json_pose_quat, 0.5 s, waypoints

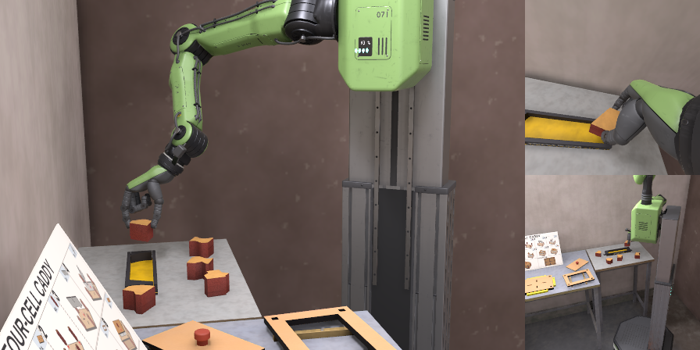R 290 -498 99, 25 8 -97, 32 -95 0, 27, tips 15 18 124, 15 76 126, 6 45 63, -10 43 56. Base. Camera 1523 411 474, -89 -43 -17, -43 90 -1
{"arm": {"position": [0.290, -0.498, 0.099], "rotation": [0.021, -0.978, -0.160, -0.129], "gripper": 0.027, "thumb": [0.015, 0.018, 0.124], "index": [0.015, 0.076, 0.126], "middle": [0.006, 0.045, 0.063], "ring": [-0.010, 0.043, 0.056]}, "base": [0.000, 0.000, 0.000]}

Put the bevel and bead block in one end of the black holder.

{"arm": {"position": [0.291, -0.496, 0.100], "rotation": [0.022, -0.978, -0.164, -0.130], "gripper": 0.012, "thumb": [0.016, 0.036, 0.121], "index": [0.017, 0.058, 0.123], "ring": [-0.010, 0.042, 0.056]}, "base": [0.015, 0.002, 0.234]}
